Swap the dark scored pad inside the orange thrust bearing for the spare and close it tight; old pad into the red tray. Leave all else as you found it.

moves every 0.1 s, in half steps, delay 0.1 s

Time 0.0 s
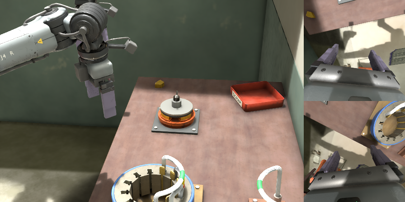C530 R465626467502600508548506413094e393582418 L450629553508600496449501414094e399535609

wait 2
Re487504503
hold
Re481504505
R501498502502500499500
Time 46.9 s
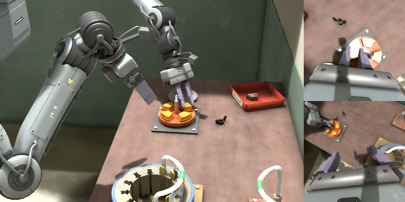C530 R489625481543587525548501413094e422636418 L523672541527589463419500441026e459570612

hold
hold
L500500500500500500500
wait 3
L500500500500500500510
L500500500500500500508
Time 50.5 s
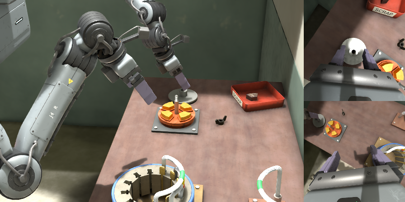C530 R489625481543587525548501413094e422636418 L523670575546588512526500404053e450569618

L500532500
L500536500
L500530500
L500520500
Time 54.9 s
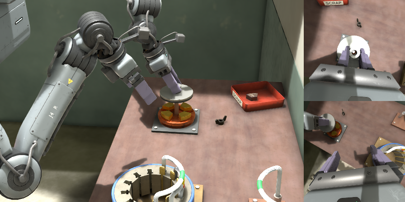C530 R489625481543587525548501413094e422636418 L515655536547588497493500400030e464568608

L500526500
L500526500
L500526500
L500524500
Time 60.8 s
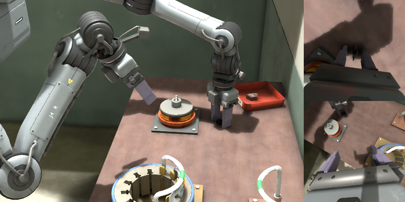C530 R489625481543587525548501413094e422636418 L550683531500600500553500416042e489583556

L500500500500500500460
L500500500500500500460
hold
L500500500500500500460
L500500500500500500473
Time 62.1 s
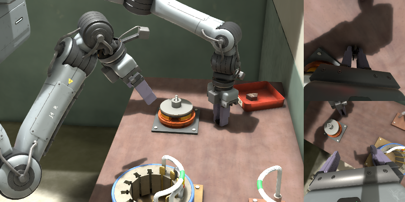C530 R489625481543587525548501413094e422636418 L550682531500600500553500415019e489583557

L500460500500498500500
L493450501500494500500
L480450504500484500500
L462454508498472501500e489476563
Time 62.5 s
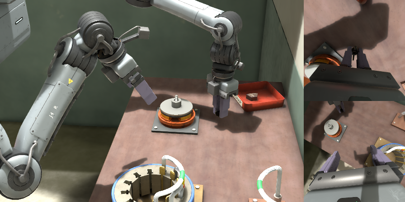C530 R490625481543587525549501413094e422636418 L548672531500600500559500419019e488578565

L447458507498458501500e483466574
L435460509500448500500e483462571
L429460511501444502500e479456566
L428458510498444501500e478450562
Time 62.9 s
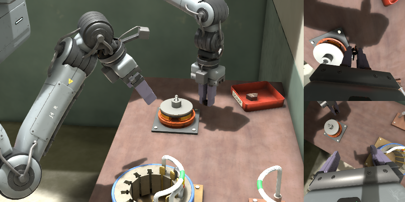C530 R489625481543587525549501413094e422636418 L534663534501600500584500446019e484570581

L428460510498444501500e477448555
Re497498500 L429460511500446503500e479448543
L439464508500452503500e481458534
L453474505501460502500e485466523
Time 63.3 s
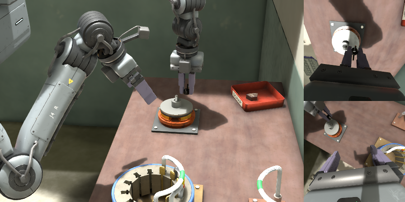C530 R489624481543587525549501413094e422636418 L519654536500600499599499483019e479559591

L467494504501474502500e493484514
L480506504500484500500
L491516502
L497522500
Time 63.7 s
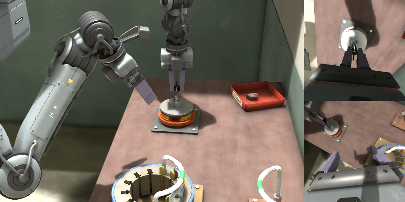C530 R489625481543587525549501413094e422636418 L514655537500600500600500498019e478558594

L502514499
L502504499
hold
hold
L500504500
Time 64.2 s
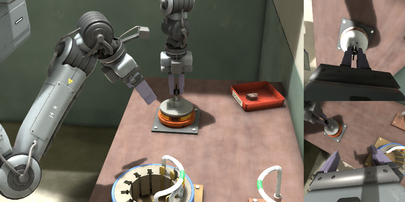C530 R489625481543587525548501413094e422636418 L514656536500600500600500497019e478559593

L500508500
L500512500
L500512500
L500512500
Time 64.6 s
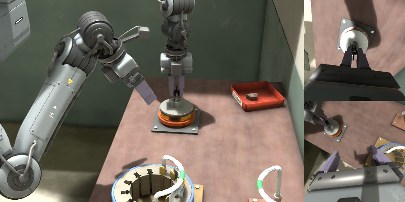C530 R489625481543587525548501413094e422636418 L514658536500600500600500497019e478560593

L500512500
L500512500
L500510500
hold
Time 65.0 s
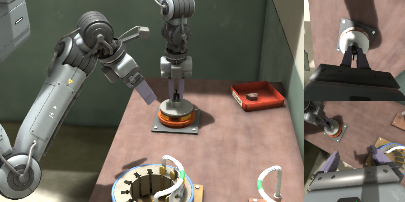C530 R489625481543587525548501413094e422636418 L514661536500600500600500497019e478561593

hold
L500506500500522500500
L500506500500546500500
L500506500500568500500
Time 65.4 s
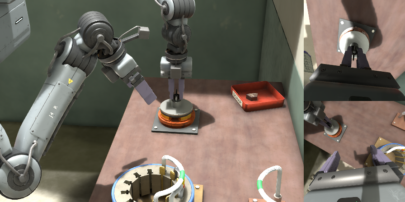C530 R489625481543587525549501413094e422636418 L514661536500600500598500480019e479561592

L500506500500586500500e503486495
L500506500500594500500
L500504500500590500500
L500504500500572500500
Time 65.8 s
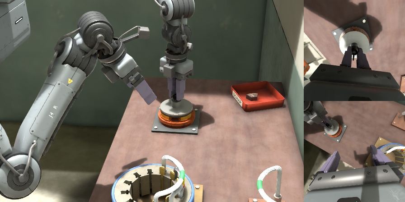C530 R489625481543587525548501413094e422636418 L514661536500600500565500424019e479558591

L500504500500550500540
L500504500500526500540
L500504500500508500540
L500504500500502500540
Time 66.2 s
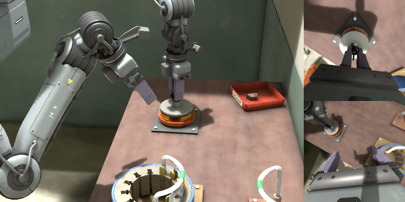C530 R489625481543587525548501413094e422636418 L514661536500600500545500411030e479557591

L500502500500500500530
L500500500500500500500
hold
hold
hold
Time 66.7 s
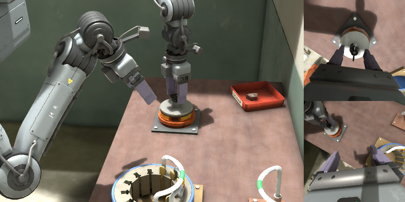C530 R489625481543587525548501413094e422636418 L514661536500600500545500411060e479558591

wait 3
Re500502500 L454500501e488494517
L413500504e475494536
L418502513
L454500522
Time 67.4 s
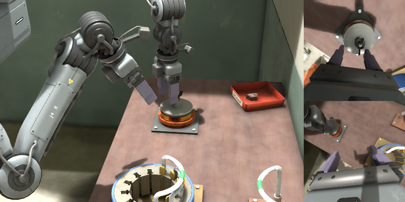C530 R489625481543587525549501413094e422636418 L502661537500600500545500411060e475557597

L499500540
L532500552500498500500
L548500549500486500500
L553500534500472500500
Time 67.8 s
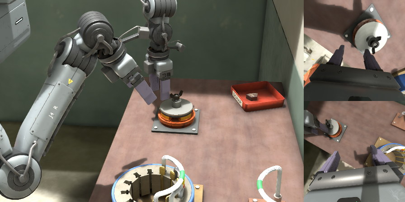C530 R489625481543587525549501413094e422636418 L503661546500600500547500412060e471557602

L547500513500466500500
L536500496500466500500
L522502479500466500500
L511502466500466500500e523500474
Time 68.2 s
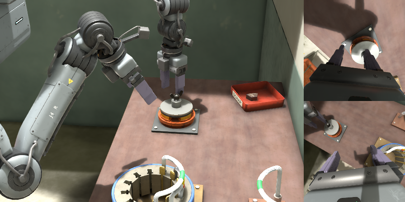C530 R489625481543587525548501413094e422636418 L513661548500600500568500427060e474558599

L496500451500466500500
L484500446500466500500
L470500447500466500500
L460500455500466500500
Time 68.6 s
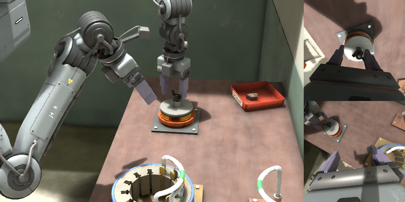C530 R490625481543587525548501413094e422636418 L511662538500600500585500447060e478559594

L459500472500466500500
L461502488500466500500
L469502507500466500500
L475500523500466500500
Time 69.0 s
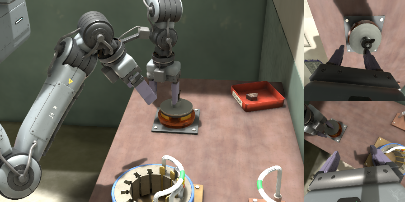C530 R490625481543587525548501413094e422636418 L503662533500600500596500471060e477561595

L488500536500466500500
L500500541498466501500e479496525
L513500538500464500500
L524500527500464500500
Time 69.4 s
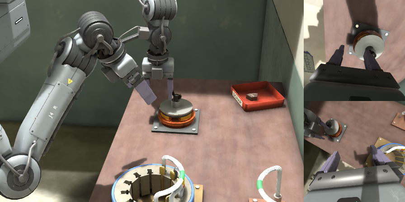C530 R489625481543587525549501413094e422636418 L501662540500600500600500498060e472561601

L532500505500466500500
L535500486500466500500
L534500469500466500500
L532500453500466500500
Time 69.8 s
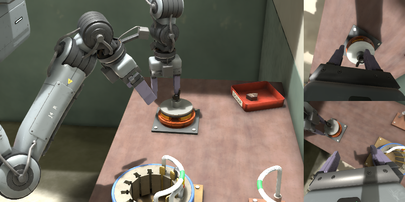C530 R489625481543587525548501413094e422636418 L508662540500600500597500525060e475562597

L524500444500466500500
L513500440500470500500
L494500451500482500500
L476500468e510496484
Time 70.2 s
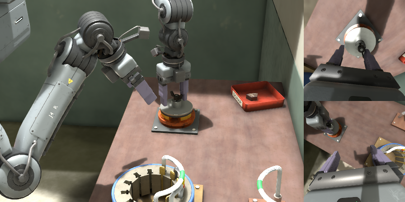C530 R490625481543587525548501413094e422636418 L512662528500600500588500547060e481564588

L464500491
L456500510
L458502531
L468502547
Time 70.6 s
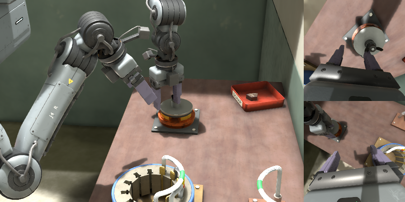C530 R490625481543587525548501413094e422636418 L504662527500600500588500548060e479564592

L486502553
L505500550
L525500531
L539500512
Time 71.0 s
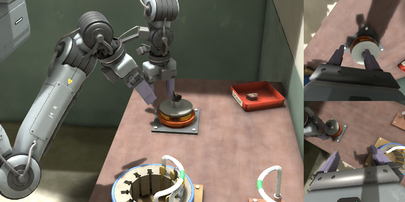C530 R489625481543587525549501413094e422636418 L502662538500600500588500548060e474563598

L542500489
L542498469
L530498455
L514500447e527496460
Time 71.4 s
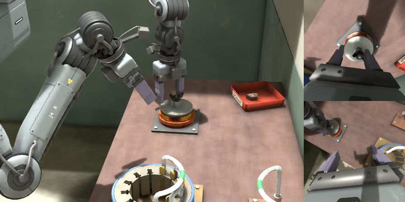C530 R489625481543587525548501413094e422636418 L511662534500600500588500548060e479564592

L493502454
L476500468
L463500489
L456500510
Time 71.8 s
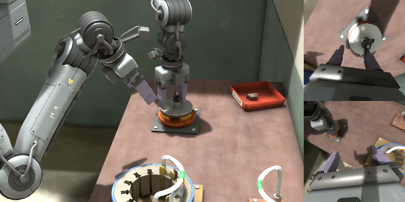C530 R490625481543587525548501413094e422637418 L509662526500600500588500548060e481564588

L458502531
L468502547
L486502553
L506500549
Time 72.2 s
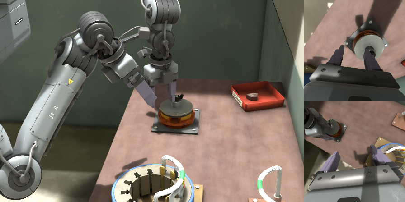C530 R489625481543587525549501413094e422637418 L501662533500600500588500548060e475564597

L524500532
L537500514
L542500489
L542498473502496499500
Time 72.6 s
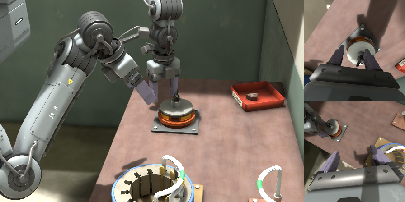C530 R489625481543587525548501413094e422637418 L507662539500600500588500548060e476564596

L539498484500484500500e520494474
L530500502499472498500
L516500510500480500500
L504500505500494500500
